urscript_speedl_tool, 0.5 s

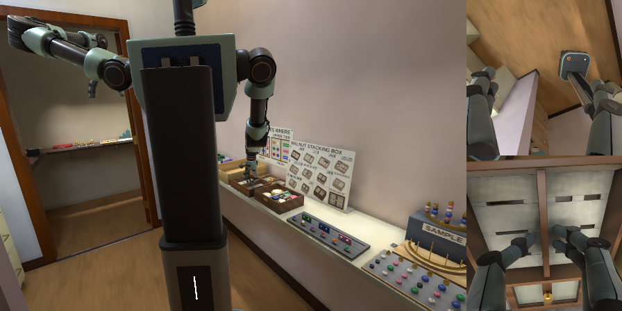R 85 518 1267, -4 100 5, -52 -7 85, 22, tips 0 -20 145, 12 19 147, -12 19 147. L -624 -43 1110, 0 100 0, 100 0 -2, 126, tips 0 75 145, 12 -74 147, -12 -74 147. Base. Camera 569, -1 26 97, 100 5 0

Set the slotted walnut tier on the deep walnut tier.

speedl(in_tool([0.001, 0.000, 0.006, 0.00, 0.00, 0.00]), a=5) # right
rq_move(223) # right
set_thumb([0.000, 0.011, 0.000]) # right
set_index([0.000, -0.012, 0.002]) # right
set_middle([0.000, -0.011, -0.001]) # right
speedl(in_tool([0.000, 0.000, 0.000, 0.00, 0.00, 0.00]), a=5) # left
rq_move(0) # left
set_thumb([0.000, 0.000, 0.000]) # left
set_index([0.000, 0.000, 0.000]) # left
set_middle([0.000, 0.000, 0.000]) # left
set_base([0.000, 0.000, 0.000])
